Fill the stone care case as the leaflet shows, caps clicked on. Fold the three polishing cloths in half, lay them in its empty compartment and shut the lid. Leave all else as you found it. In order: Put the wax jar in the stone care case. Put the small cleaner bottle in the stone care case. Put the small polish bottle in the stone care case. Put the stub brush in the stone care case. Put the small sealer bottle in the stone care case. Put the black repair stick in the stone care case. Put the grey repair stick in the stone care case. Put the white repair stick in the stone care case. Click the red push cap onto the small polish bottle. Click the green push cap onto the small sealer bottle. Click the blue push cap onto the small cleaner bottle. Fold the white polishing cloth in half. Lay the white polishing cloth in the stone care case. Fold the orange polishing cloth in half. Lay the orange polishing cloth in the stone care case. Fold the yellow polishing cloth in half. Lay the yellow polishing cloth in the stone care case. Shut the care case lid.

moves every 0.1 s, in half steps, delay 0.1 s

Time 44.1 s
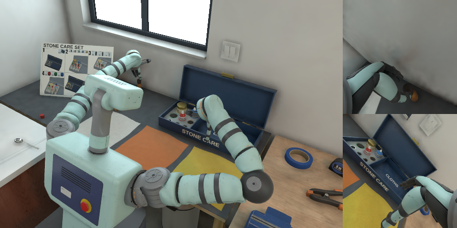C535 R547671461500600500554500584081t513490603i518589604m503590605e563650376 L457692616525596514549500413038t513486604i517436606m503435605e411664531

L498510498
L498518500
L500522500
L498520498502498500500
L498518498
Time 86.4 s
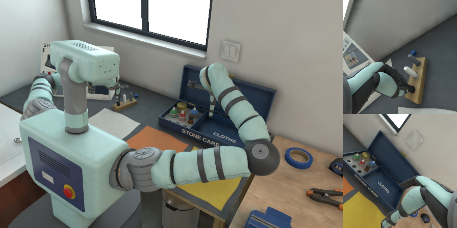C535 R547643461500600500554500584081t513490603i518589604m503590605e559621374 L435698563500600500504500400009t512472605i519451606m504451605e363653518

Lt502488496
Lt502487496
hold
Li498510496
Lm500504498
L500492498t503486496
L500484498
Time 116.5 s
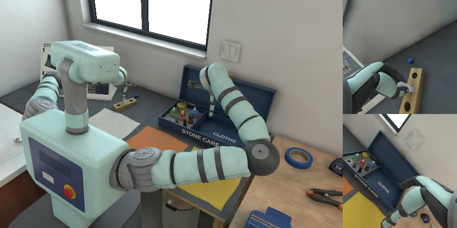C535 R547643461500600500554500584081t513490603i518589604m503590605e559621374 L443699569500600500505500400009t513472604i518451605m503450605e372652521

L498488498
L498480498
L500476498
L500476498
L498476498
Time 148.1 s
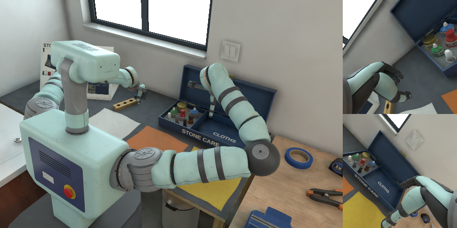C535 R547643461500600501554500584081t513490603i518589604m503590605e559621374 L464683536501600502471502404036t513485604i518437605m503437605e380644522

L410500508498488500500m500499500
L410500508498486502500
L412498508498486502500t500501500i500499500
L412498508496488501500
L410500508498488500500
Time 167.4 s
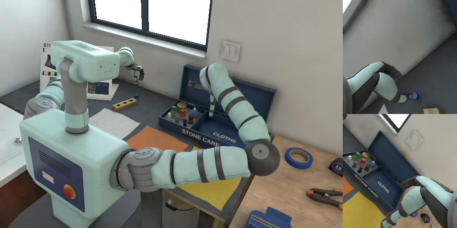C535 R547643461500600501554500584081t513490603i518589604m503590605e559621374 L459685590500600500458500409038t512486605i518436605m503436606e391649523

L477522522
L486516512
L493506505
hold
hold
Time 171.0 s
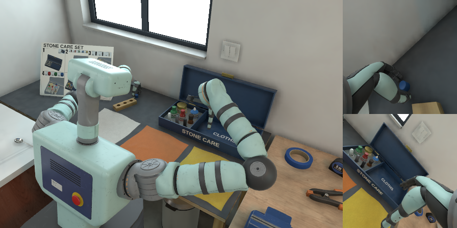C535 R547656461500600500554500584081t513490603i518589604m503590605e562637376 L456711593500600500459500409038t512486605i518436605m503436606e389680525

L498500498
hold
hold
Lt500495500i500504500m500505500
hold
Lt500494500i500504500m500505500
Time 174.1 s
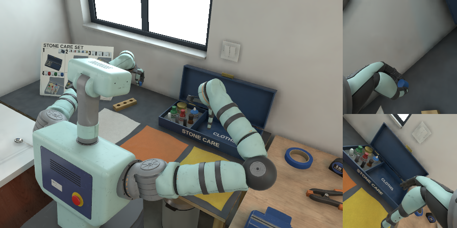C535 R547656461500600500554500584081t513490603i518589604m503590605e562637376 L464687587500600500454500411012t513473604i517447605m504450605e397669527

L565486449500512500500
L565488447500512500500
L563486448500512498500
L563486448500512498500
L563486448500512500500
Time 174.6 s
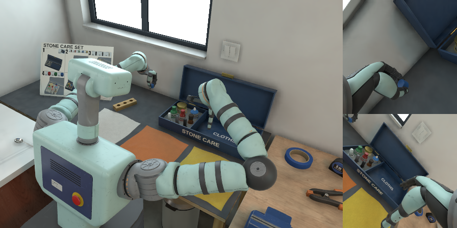C535 R547656461500600500554500584081t513490603i518589604m503590605e562637376 L483684573500600500445500417012t513473604i517447605m504450605e408667526

L563488450500512500500
L563486450500512498500
L563486448500512498500
L563488450500510500500
L563490452500510500500
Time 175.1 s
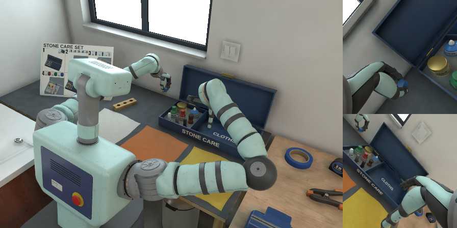C535 R547656461500600500554500584081t513490603i518589604m503590605e562637376 L501681559500600500435500424012t513473604i517447605m504450605e421665522

L564492454500512498500
L566494455500514498500
L566496455500514500500
L566498455502514500500
L566500457502514498500
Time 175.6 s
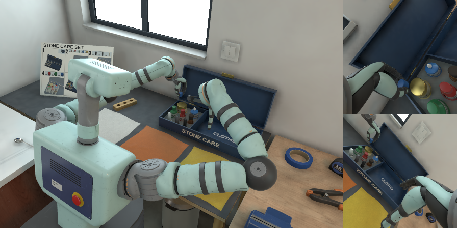C535 R547657461500600500554500584081t513490603i518589604m503590605e562637376 L521680547499600499427499432012t513473604i517447605m504450605e437660513

L565502460500514498500
L552510468500510498500
L533520477502506498500
L516522487
L505518495
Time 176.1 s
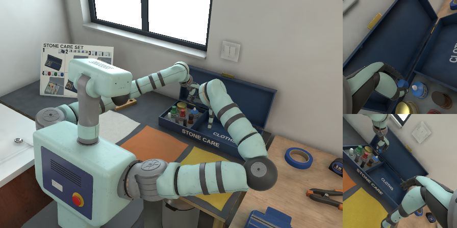C535 R547657461500600500554500584081t513490603i518589604m503590605e562637376 L536684538500600500420500439012t513473604i517447605m504450605e448658503

L499510496
hold
hold
L496496499
hold
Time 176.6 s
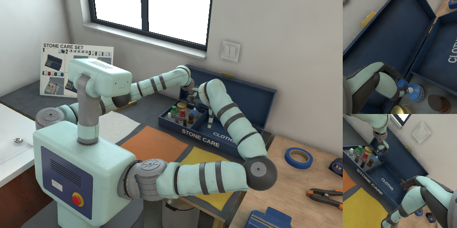C535 R547656461500600500554500584081t513490603i518589604m503590605e562637376 L537686538500600500420500439012t513473604i517447605m504450605e448659503

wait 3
L494496499
L492496499
hold
L493498497
hold
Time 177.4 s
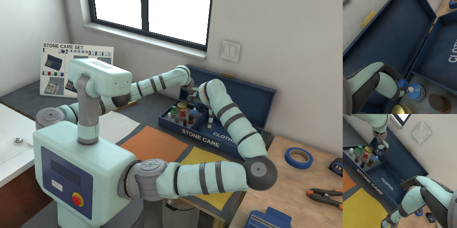C535 R547656461500600500554500584081t513490603i518589604m503590605e562637376 L536686538500600500421500439012t513473604i517447605m504450605e448659504

hold
L496500499
L494504499502500500500
L491506497504500499500
L491508497504500497500
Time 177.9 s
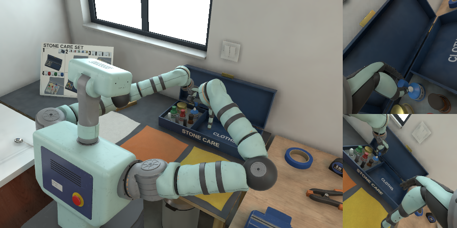C535 R547657461500600500554500584081t513490603i518589604m503590605e562637376 L536688538500600501421501439012t513473604i517447605m504450605e447661505

L491508497504500497500
L494506499
L496504499
L496504499
L496504499
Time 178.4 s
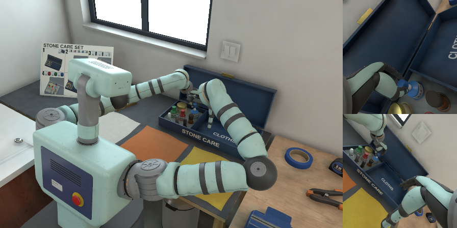C535 R547656461500600500554500584081t513490603i518589604m503590605e562637376 L535690538501600503421503439012t513473604i517447605m504450605e445664506

L496504499
L496504499
L496504499
L495504497
L495502497
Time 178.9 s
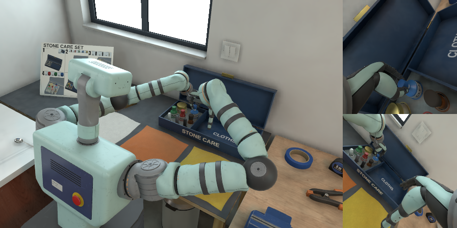C535 R547657461500600500554500584081t513490603i518589604m503590605e562637376 L535692538501600503421503439012t513473604i517447605m504450605e445665506

L496502499
L496504499
L496504499
L496502499
L496504499
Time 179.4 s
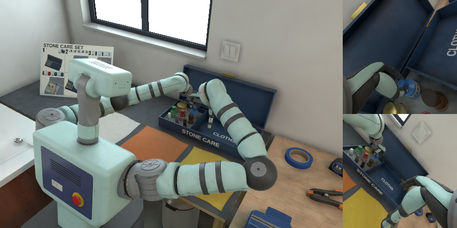C535 R547656461500600500554500584081t513490603i518589604m503590605e562637376 L535694538501600503421503439012t513473604i517447605m504450605e445666506

L496506499
L496508499
L496512499t503479492
L496514499
hold
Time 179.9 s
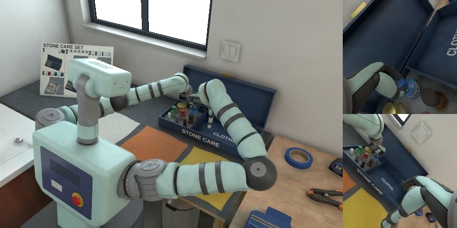C535 R547656461500600500554500584081t513490603i518589604m503590605e562637376 L535695538502600504421504439012t513473604i517447605m504450605e445666506

hold
L495508497
L495502497
L496498499
L494496499
L493492497
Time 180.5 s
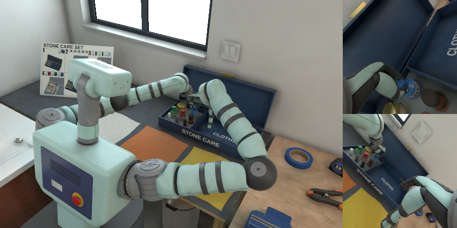C535 R547657461500600500554500584081t513490603i518589604m503590605e562637376 L535694538501600503421503439012t513473604i517447605m504450605e445666506

L495490497
hold
hold
hold
hold
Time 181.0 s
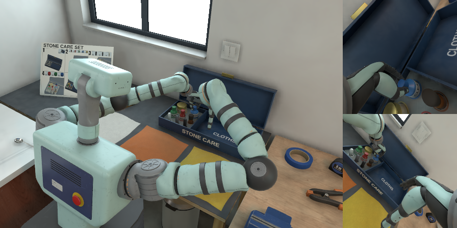C535 R547656461500600500554500584081t513490603i518589604m503590605e562637376 L535693538501600503421503439012t513473604i517447605m504450605e445666506

L496498499
L496500499
L496500499
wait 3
Lt502483494i500512496m500505498
Lt500494498i500504499m500502499
Lt500501500i500499500m500499500
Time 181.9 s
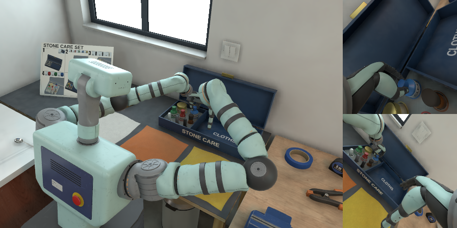C535 R547656461500600500554500584081t513490603i518589604m503590605e562637376 L535694538501600503421503439012t514473604i518447605m504450605e445666506

Lt500501500i499499500m500499500
Lt500502500i499498500m500498500
L495498497t500502500i500498500m500498500
Lt500506500i500494500m500492500
Lt500507500i500493500m500489500
Li500495500m500492500
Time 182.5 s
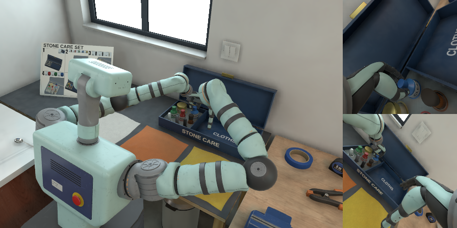C535 R547656461500600500554500584081t513490603i518589604m503590605e562637376 L535694538501600503421503439026t513480604i517440605m504442605e445666506

Li500499500
hold
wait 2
R496494499 L496494499
R495482497e500490502 L496480499502500500500e504488487
R495464497502500498500e496472499 L493460497e508474472
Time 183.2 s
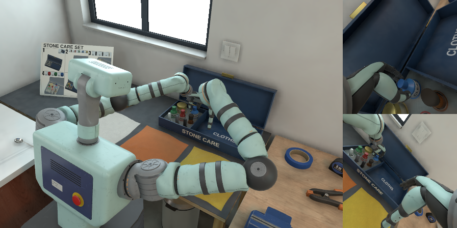C535 R547656461500600500554500584081t513490603i518589604m503590605e562636376 L535694538501600503421503439031t513483604i517439605m504438605e445665505

R493452495e495460497 L493450495e512460462
R493452495e494458501 L493452495e516456459
R498460500e496462503 L495462497e516456461
R501474506e496468503 L498478500e514456461
R501492506498500502500e498480502 L498496502e513470468
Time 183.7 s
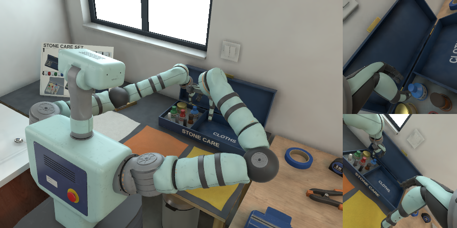C535 R547644460501600501554499584081t513490603i518589604m503590605e560624375 L535682538501600504420503439031t513483604i517439605m504438605e448654496

hold
hold
hold
hold
R483500505t500501500i500499500 L481482493t499501500i500498500m500499500
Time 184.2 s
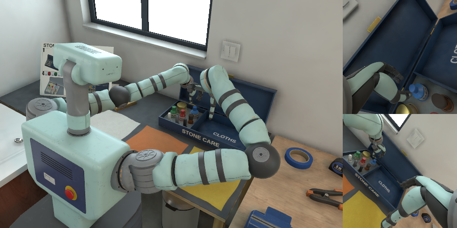C535 R547645461499600500554500584081t513490603i518589604m503590605e560624375 L535682538501600504421503439031t513483604i517439605m504438605e449653494

R465506511m500498500 L464472489t499503500i500497500m500497500
R448512520t500506501i500496501 L442478493498498500500
R437518526t500502501i500499501m500497500 L424484496498494500500i500497500e451556536
R432522529 L415492497498492500500e436550544
R432522529t500500501i500499500m500497500 L410500496498494500500t500501500m500499500e437546538
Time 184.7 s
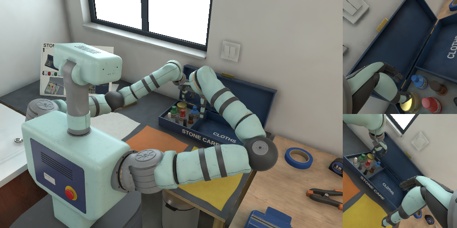C535 R536649466500600500554500584081t513493604i518586605m503587605e561624387 L522678537502600504422504437037t512485604i517436606m504436605e436667503

R433522527m500498500 L410502496496494503500
R433520525500498500500t500502500i500497500m500497500 L412502495496492503500t500502500i500499500m500499500
R433522525t500506501i500496501 L412502495498492502500m500499500
R433522527t500502500i500498500m500498500 L412502495498492502500i500498500m500499500
R434522529t500504501i500497501m500498500 L413502497496492503500m500499500
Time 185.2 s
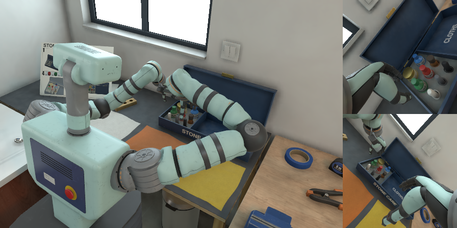C535 R517656474500600500553500585074t513496605i518583606m503584605e558624405 L498679536502600503427504432040t512487604i517434605m504434605e420681508

R434520529t500509501i500493501m500496500 L413502497496492503500t500501500m500499500
R433520527t500501500i500499500m500499500 L412502495496492503500m500499500
R433522527t500508500i500495500m500497500 L412502495498492502500t500502500i500499500m500498500
R433522527t500496499i500503499m500499500 L413502497498494502500
R435522526t500502500i500499500m500497500 L413502497498494502500i500499500
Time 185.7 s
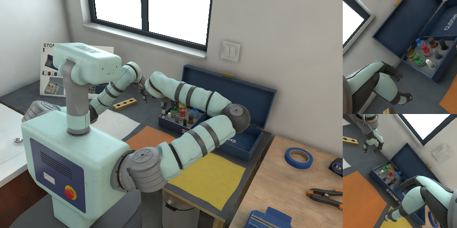C535 R499663482500600500553500585064t513503606i518578606m503581605e549624425 L475681535501600502432502426043t512488604i517433605m504433605e404689509

R435522526500498500500t500512500i500492500m500493500e454492558 L413502497496492503500e412492520
R435522526t500498500i500501500m500499500e451484552 L414502495496492503500t500501500i500498500m500499500e406484519
R435520526t500506500i500496500m500497500e449494550 L414500495498492502500e414492505
R435520526t500494499i500502499m499500500e447500549 L414500495498492502500t500502500m500498500e420498494
R435522524t500500499i500499500m500498500e444498545 L414502495496492503500m500499500e421502488
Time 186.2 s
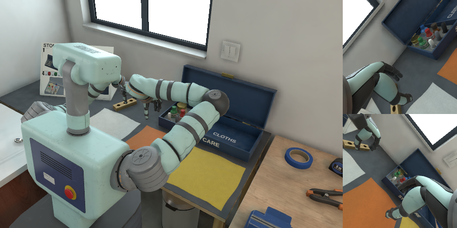C535 R481670490500600499553501585057t513506606i518575606m504576605e534621440 L451682535501600501438501422046t512490604i517431605m504431605e379688511

R437522524t500510499i500493500m500494500e442494541 L414502495496492503500i500499500m500498500e423502484
R437522526500500502500t500498500i500501500m501500500e441502539 L414502495498494502500m500499500e426504479
R439524526t500506500i500494500m500497500 L414502495498494502500t501502500i500498500m500499500e427504473
R443528523t500495499i500502499m500501500e444510531 L416502495498492500500m500499500e430506466
R448534520t500498499m500499500e445510527 L418502494498492500500e437510461
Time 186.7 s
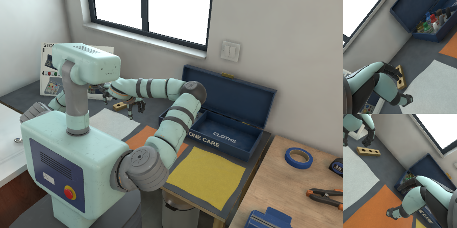C535 R463677498500600498553502585051t513509605i518571606m504573605e517621451 L427683534500600500443500418050t512492604i517429605m503429605e359689504

R456544517 L422512494498492502500m500499500e451520457
R464554514t500499500i500501500e459532523 L430524495498494502500e466534449
R467560511i500499500e461528520 L444542494e489556439
R469558511m500499500e458524517 L455556497e510570434
R473554510e464528514 L463558496e520568436
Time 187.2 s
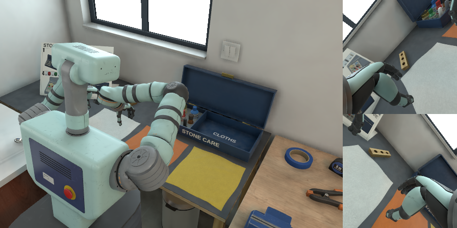C535 R452692503500600499553501585054t513506604i518573605m504573605e504627457 L409689534501600500447500415052t513493604i517429605m503429605e351698491

R509480493500500500500e514496496 L498498500500500500500
Re531484489 L498498500
hold
L496496503
hold
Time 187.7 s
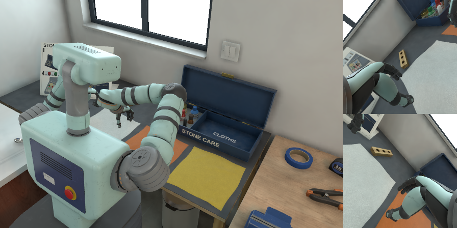C535 R452692503500600499553501585053t513506604i518572605m504572605e506627456 L409689533500600499447500415052t513493604i517429605m503429605e351698491

Le490492502
L502500498e456462503
Le432432503
Le427414501
Le433404500
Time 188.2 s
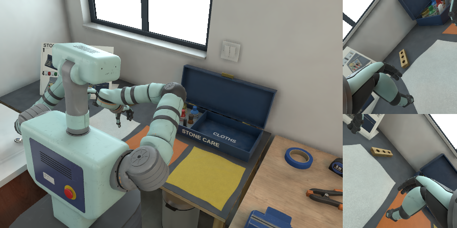C535 R452692503500600499553501585053t513506604i518572605m504572605e506627456 L409690534500600499447500415052t513493604i517429605m503429605e338685492

Le443398499
Le453392495
Le465388493
Le474382492
Le488380490
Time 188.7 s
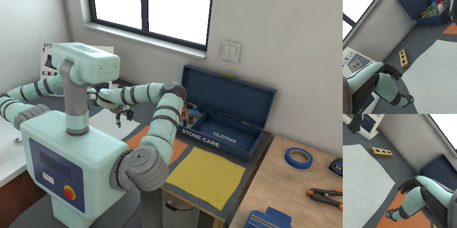C535 R452692503500600499553501585053t513506604i518572605m504572605e506627456 L409690534500600500447500415052t513493604i517429605m503429605e326654491

L500496498e501390492
Le507408491
Le513430494
Le514450496
L499496496e510466496
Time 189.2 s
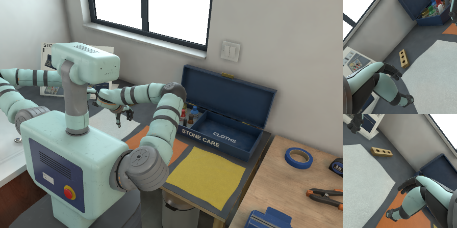C535 R452692503500600499553501585053t513506604i518572605m504572605e506627456 L409689534501600500447500415052t513493604i517429605m503429605e328631488

Le508476497
hold
hold
hold
hold
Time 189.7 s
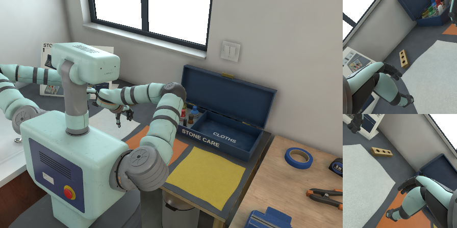C535 R452692503500600499553501585053t513506604i518572605m504572605e506627456 L409689534501600499447500415052t513493604i517429605m503429605e328628488

R496504499 L495506497
R492512501e486504504 L491516495500500502500
R488522504e481502505 L485524496
R484528504 L483530497498498502500
R484530504500500502500 L484534499
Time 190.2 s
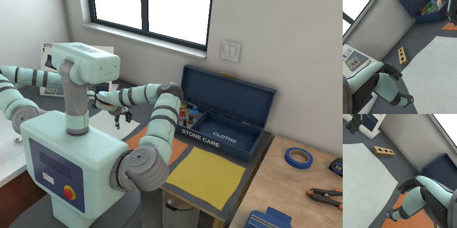C535 R449697504500600498553502585053t513506604i518572605m504572605e502628457 L406695534499600499448499415052t513493604i517429605m503429605e328629487

R488530504 L486536498
R494534501 L489538496
R496534499 L493536495
R500530498 L497532496
R500524498 L500526498
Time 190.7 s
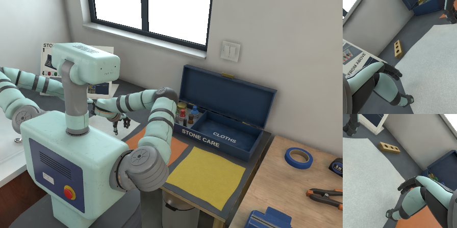C535 R447707505499600498553502585053t513506604i518572605m504572605e500635459 L403706533499600499448498415052t513493604i517429605m503429605e330627490

R500516498 L500518498
R501510496 L499512496
R501504496 L501504496
hold
hold
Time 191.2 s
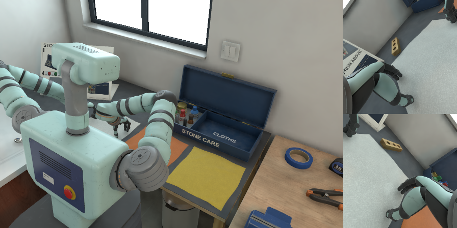C535 R447710505499600498553502585053t513506604i518572605m504572605e499637459 L403710534499600499448498415052t513493604i517429605m503429605e333626492

L500496498
hold
L502496498
R501494496 L506496497
hold
R501496496 L502496498
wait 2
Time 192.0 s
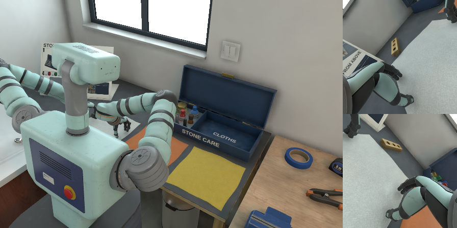C535 R447709505499600498553502585053t513506604i518572605m504572605e499636459 L404710534499600499448498415052t513493604i517429605m503429605e334625492

hold
R502500498 L500498498
R502502498 L500500498
R500502498 L501500496
R499502496 L501500496
R499502496 L500502498
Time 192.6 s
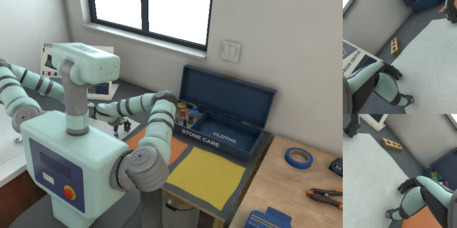C535 R447711505499600498553502585053t513506604i518572605m504572605e499637459 L404711534499600499448498415052t513493604i517429605m503429605e334625493

R500502498 L500502498
R502502498 L499500496
R500504498 L499502496
R500502498
L500500498i501500500
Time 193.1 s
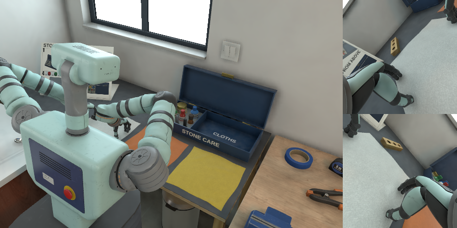C535 R447711505499600499553501585053t513506604i518572605m503572605e499638459 L404711534499600499448499415052t513493604i517428605m503428605e335624493

hold
Lm500500501
Rm500500501
hold
Rt500503500i500497500m500497501 Lt500498501
Rt500506500i500495500m500498500 Lt500492500i500504500m500502500
Rt500501500i500499500m500499500 Lt500498500i500503500
Rt500505500i500496500m500498500 Lt500492500i500505500m500503500
